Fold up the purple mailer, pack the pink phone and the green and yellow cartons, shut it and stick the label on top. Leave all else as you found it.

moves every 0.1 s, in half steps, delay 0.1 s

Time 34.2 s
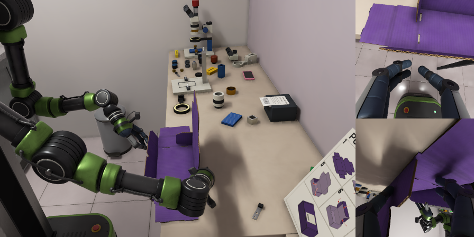C533 R495675418468567567420519443086t500448646i512550646m488551647e419611381 L451678479557582501504499400013t500515645i512485647m488485647e333635501

Rt500501500i500520498
hold
hold
L506502508488508505500
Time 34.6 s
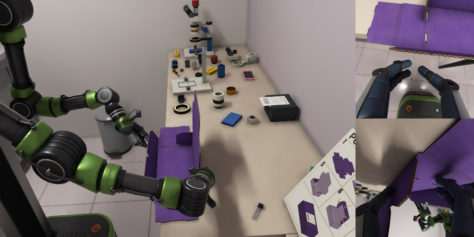C533 R495675418468567567420519443086t500448646i512550647m488551647e419611381 L451679482556583502504500400013t500515645i512485647m488485647e333635500

Ri500521498 L511506520476514509500
L514508530465520511500
L515508531465522511500
L516504528466520510500
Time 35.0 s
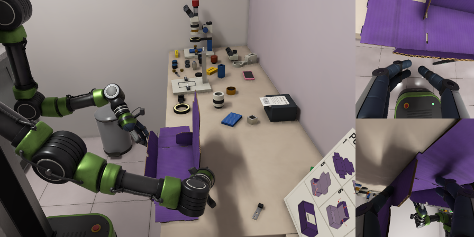C533 R495675418468567567420519443086t500448646i512550647m488551647e419611381 L452680485552584486496486401013t500515645i512485647m488485647e338636498

L519500523474516509500
Rt500501499 L531488519480512511500
Ri500521497 L547478516489506515500
L563468510495504519500
